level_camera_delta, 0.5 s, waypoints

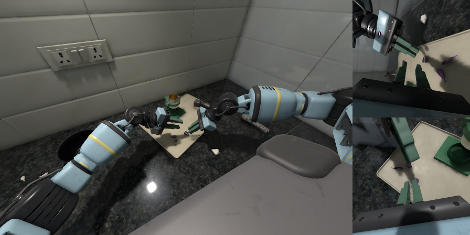R 71 453 370, -60 80 4, -3 -8 100, 8. L 11 423 379, 85 46 26, -42 88 -21, 24. Base. Head -27 45. Camera 514, 0 71 71, 100 0 0

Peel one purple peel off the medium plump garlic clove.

R506508488496538508504 L500500500500500500500 B500500500
